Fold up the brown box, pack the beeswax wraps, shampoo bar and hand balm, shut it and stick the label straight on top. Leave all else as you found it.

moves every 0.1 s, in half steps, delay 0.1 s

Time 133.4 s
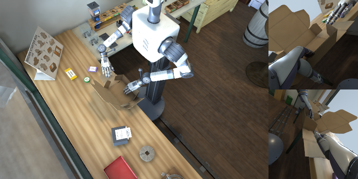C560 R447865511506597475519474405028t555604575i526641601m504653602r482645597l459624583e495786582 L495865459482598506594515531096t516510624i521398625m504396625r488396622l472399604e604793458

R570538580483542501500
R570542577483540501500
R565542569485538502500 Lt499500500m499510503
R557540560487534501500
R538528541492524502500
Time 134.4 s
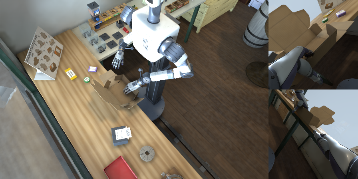C560 R469876536488590458476456413028t555604575i526641601m504653602r482645597l459624583e529783573 L495865459482598506594515531096t515510624i521398625m504396625r488396622l472399604e604793458

R493538496 Lm499510503
R486564491
R474560481
R464536470 Lm499511503
R457516459501500498500
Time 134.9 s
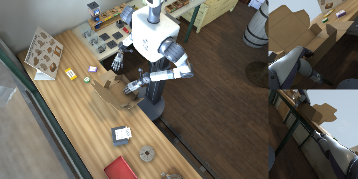C560 R467885534488590458476456413028t555604575i526641601m504653602r482645597l459624583e522789569 L495865459482598507594515531096t515510624i521398625m504396625r488396622l472399604e604793458

R460502458
R468478468 Lt501500500
R478456482500496500500e504480531
R480440487497486501500m500499502e493472548
R472434485494476501500 Lt500500499
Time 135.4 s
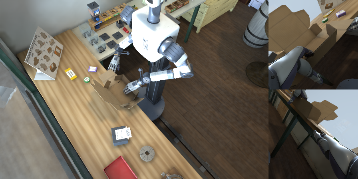C560 R459883526489590458476457413028t555604575i526641601m504653602r482645597l459624583e519790569 L495865459482598507594515531096t515510624i521398625m504396625r488396622l472399604e604793458

R465430473493470500500m500500501 Lt500501499
R464430463493468500500m500502498 Lt500502499
R468432449493468500500 Lt501503499
R471440444494468498500i501504494 Lt499502499
R477448443496464500500i501504494m500500499
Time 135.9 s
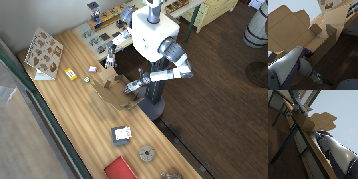C560 R452866519499588452498452412028t555604575i526640601m504653603r482645597l459624583e510786579 L495865459482598506594515531096t516512622i521398625m504396625r488396622l472399604e604793458

R482456446496462500500i501504493m500501498
R490466449497460498500i501504493
R495474452497460498500i500504494
R499480450498460499500i500500499m501501499
R501484449498460499500m501501499 Lm500511503
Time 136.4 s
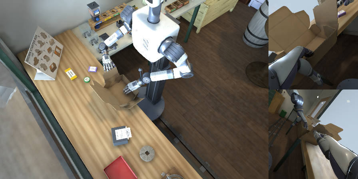C560 R450856506515586452526449418029t555604575i527643598m504652603r482645597l459624583e494787580 L495865459482598506594515531096t515513621i521398625m504396625r488396622l472399604e604793458

R503488443497460498500
R506492442498462499500i500500499m501501499
R515494439505470503500i500504495e453512473
R521494445510480506500m501501499 Lm500511502
R516496463508490505500m501502499
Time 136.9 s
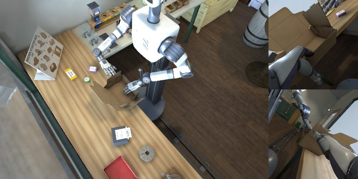C560 R452853493530586459551449430027t555604575i526639603m504653602r482645597l459624583e479791573 L495865459482598506594515531096t515513621i521398625m504396625r488396622l472399604e604793458

R508498484
Lm499510503
hold
hold
Rm500500499
hold
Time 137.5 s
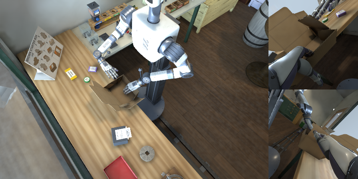C560 R454852488529588463555453431028t555604575i526641600m505654602r482645597l459624583e477792572 L495865459482598506594515532096t515513621i521398625m504396625r488396622l472399604e604793458

Rm500501498
hold
Rm500501499
Lm499511503
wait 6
R490504520498508499500m500501500
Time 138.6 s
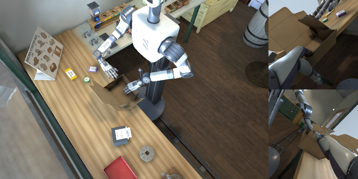C560 R454852489529588463555453431028t555604575i526641600m505654601r482645597l459624583e477792572 L495865459482598507594515531096t515513621i521398625m504396625r488396622l472399604e604793458

R477508552493520496500
R470516573493530496500m499500501
R474524576497536498500m499500500
R481530568501540498500m500499501
R484532563503542499500
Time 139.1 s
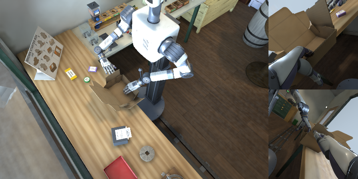C560 R450854500524586454541448425029t555604575i526641600m504654601r482645597l459624583e484789578 L495865459482598507594515531096t515513621i521398625m504396625r488396622l472399604e604793458

R482526559504540498500m500499500
R473514554504538493500m500502498 Lm499511504
R455484533504528479500m500502498
R436448504502512463500m500503497
R423436468501498449500m500502497
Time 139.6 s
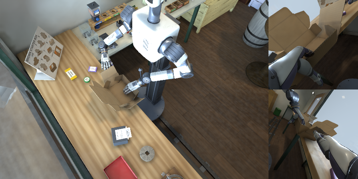C560 R444858514514586451510449415028t555604575i526641600m504653603r482645597l459624583e494787581 L495864459482598506594515531096t515513621i521398625m504396626r488396622l472399604e604793458

R422452439504492441500m500502497 Lt500498502
R430486416511488438500 Lt500497502m500511502
R441516399515486439500i501500500m500501498
R454534397517484442500
R461536404516486449500
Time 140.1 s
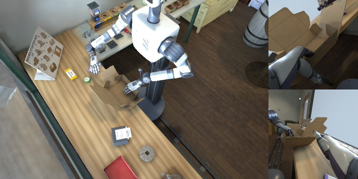C560 R429849500556571458492454412028t555604575i526641600m504652604r482645597l459624583e466790569 L495864459482598506594515531096t515510624i521398625m504397626r488396622l472399604e604793458

R471524434512490465500i500500499
R484512466
hold
Ri500504496 Lm499509502
Ri500506493 Lt501499500
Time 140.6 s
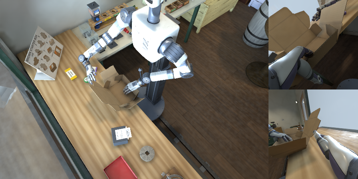C560 R424854486576557468488465407025t555604575i526638604m504651606r482645597l459624583e450792547 L495865459482598506594515531096t515510623i521398625m504397625r488396622l472399604e604793458

R497502498500500500500 Lm499510502
Rm500501498
Rt505497502i500500499 Lt500501500
Rt520478513i498491508m500492506r500497503l501499501
Rt521449531i497481516m500484511r502487512l503495506 Lm499509503
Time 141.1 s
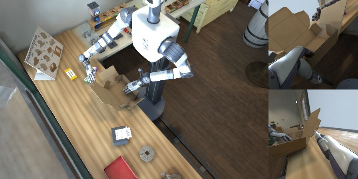C560 R424854486575558468488464407027t556604575i526641601m504649607r482645597l459624583e450792547 L495865459482598507594515532096t516510623i521398625m504397625r488396622l472399604e604793458

Rt497422544i496472519m500470515r504477518l506492509
Rt453409538i497480512m500469511r505468520l509487513
Rt440427522i498484508m500474505l509487512 Lt499499500
Rt455459505r501484507
Rt479479496
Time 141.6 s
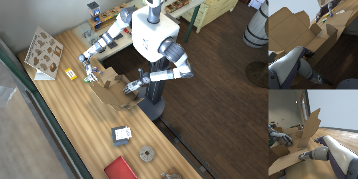C560 R424854486575558468488464407090t537506626i522609623m504612625r487614620l469612597e450793547 L495865459482598507594515531096t515510624i521398625m504396625r488396622l472399604e604793458

Rt492491497r500497501l501497502
Rt496496498
Rt498500500 Lt501500500
Rl500502499 Lm499510504
hold
